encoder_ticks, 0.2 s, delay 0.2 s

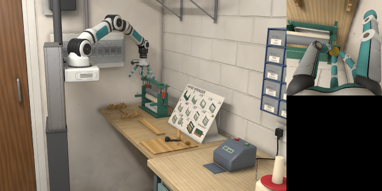R joints -42 60 61 0 59 -11, 576 466 1090, 0 0 -100, 60 80 0, 22, tips 0 -19 145, 102 -33 139, 12 15 146, -11 16 145, -100 -32 140. Torso joints 906. Base. Camera -77 -2045 1598, 24 94 -25, 97 -25 1
1570,2726,2746,2048,2717,1921,22,0,-19,145,102,-33,139,12,15,146,-11,16,145,-100,-32,140,906,0,0,2048

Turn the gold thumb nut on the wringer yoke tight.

1573,2723,2750,2055,2713,2295,9,0,-18,145,101,-33,139,11,14,146,-10,15,145,-100,-32,140,906,0,0,2048
